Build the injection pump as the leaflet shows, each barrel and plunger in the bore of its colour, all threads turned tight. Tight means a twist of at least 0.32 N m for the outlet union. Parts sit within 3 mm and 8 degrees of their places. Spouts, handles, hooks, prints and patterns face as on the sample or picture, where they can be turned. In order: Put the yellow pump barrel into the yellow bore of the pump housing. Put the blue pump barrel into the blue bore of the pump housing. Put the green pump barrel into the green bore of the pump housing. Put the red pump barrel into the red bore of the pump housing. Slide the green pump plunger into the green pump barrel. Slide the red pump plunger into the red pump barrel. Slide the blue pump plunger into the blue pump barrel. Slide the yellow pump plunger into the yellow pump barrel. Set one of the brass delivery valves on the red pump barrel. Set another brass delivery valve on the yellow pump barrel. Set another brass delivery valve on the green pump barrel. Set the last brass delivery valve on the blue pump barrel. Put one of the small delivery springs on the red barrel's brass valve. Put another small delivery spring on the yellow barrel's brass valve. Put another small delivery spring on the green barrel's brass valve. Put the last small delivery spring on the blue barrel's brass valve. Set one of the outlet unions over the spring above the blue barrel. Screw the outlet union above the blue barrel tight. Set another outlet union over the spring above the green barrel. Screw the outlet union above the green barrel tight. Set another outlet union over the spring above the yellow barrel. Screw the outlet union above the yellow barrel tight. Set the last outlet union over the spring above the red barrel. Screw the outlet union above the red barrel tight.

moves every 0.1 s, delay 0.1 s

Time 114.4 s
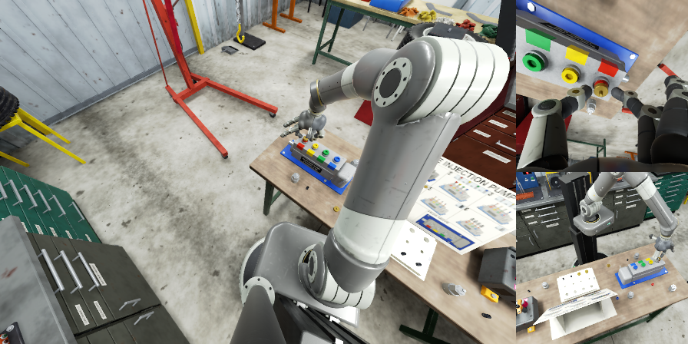C560 R560663394505599515406500534033t500470676i530612667m500527678r470615665e558536305

Ri500507494r500505496
R500498500r500503497
R500493499i500501499
R501489493500499500500t500498500m500502500
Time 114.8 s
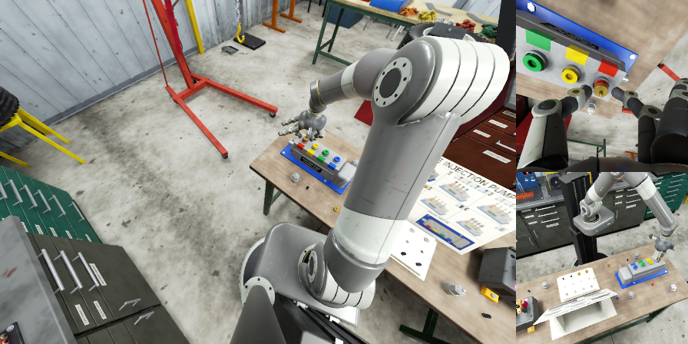C560 R560663394505599515406500534034t500470676i530622660m500527678r470624658e558536305

R503487483499498501500i500503497
R505487471498498501500i500504496r500501500
R508487460497497501500
R511491453497496501500
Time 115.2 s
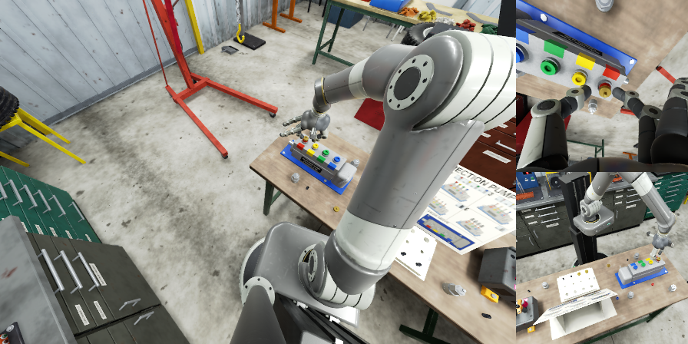C560 R562658387504599513405500532037t500469676i530621660m500529678r470625657e559531297

R515499451497496501500
R519507451497496501500
R520512453496497501500
R521515455496497500500
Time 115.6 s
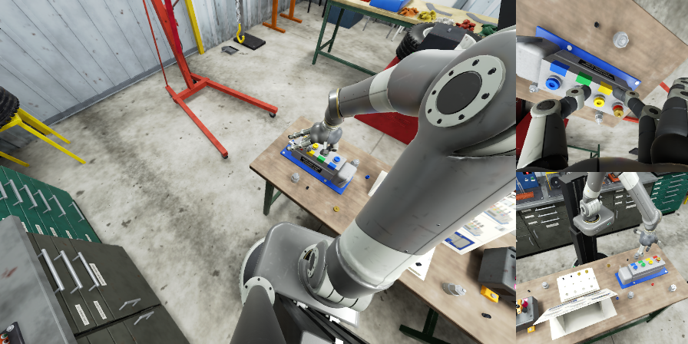C560 R568657366502599510403499526037t500468676i530621660m500529678r470625657e560525283

R522517456497497500500
R523519456498498500500
R524520457498498500500
R524522458498498501500
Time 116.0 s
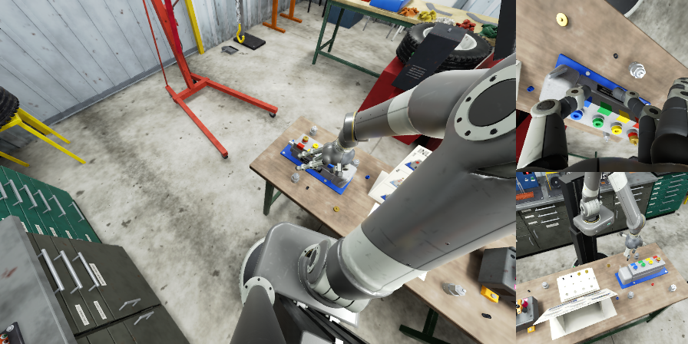C560 R578664346501600507402500522037t500468676i530621660m500529678r470625657e561522276

R523523459498498501500
R523524459497497500500
R522527460497497500500
R519529466497497500500
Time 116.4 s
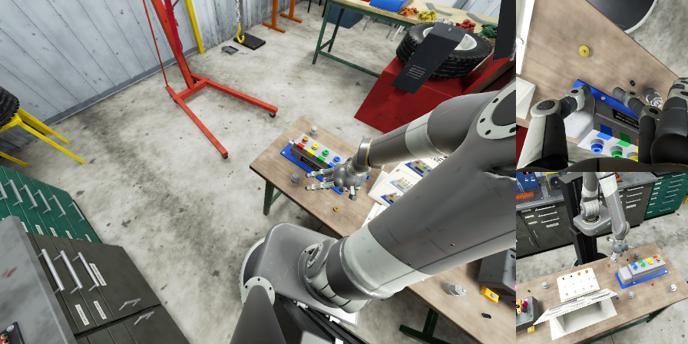C560 R588674327500600504402499518037t500468676i530621660m500529678r470625657e566523275

R515529473497497500500
R510525481
R505519490
R502511496
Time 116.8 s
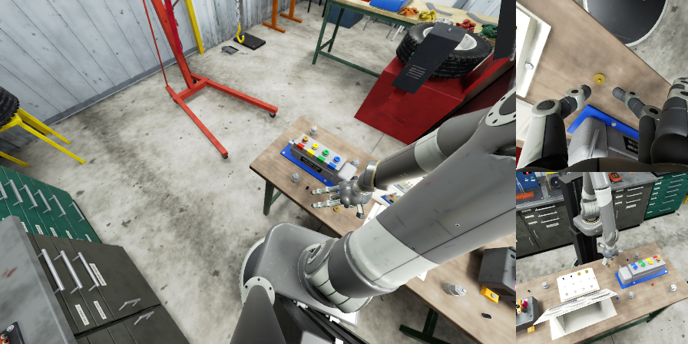C560 R595687315499600500401499514037t500468676i530621660m500529678r470625657e576527281

hold
R500500500
hold
hold
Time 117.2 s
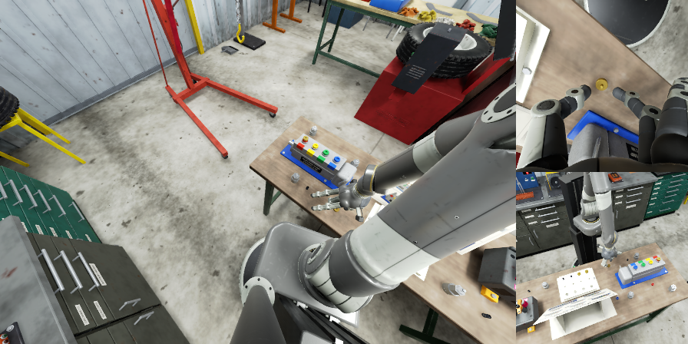C560 R596690314500600500401500514037t500468676i530621660m500529678r470625657e578529283

hold
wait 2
R500503501
R500508501
R500513501
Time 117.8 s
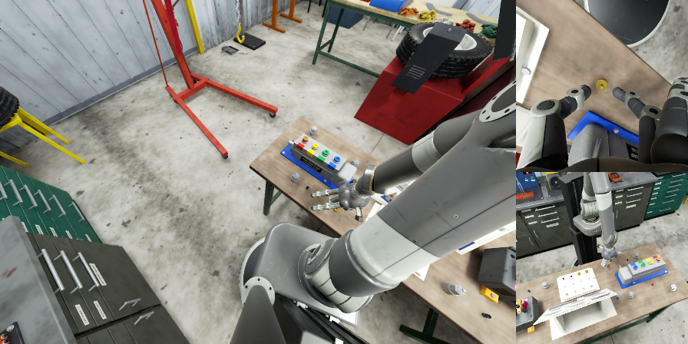C560 R596691314500600500401500514037t500468676i530621660m500529678r470625657e578529284

R500516501t500503500i500504496m500497500
R501514500i500503497m500496499r500499500
R501510500i500504497m500497500r500499500
Rt500502499m500496499
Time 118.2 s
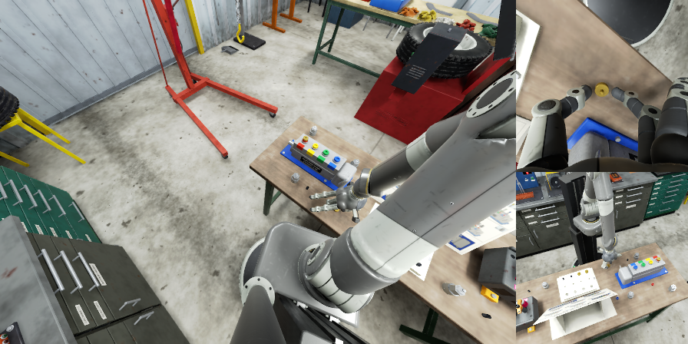C560 R596697314500600500401500514033t500471676i530620661m500527677r470624658e582533289

R499501500t500506499i500501499m500492498r500496504
Rt500501500i500502498m500499500r500501500
Rt500504499i500498502m500496499r500498503
Rt500499500i500502498m500501501r500502498
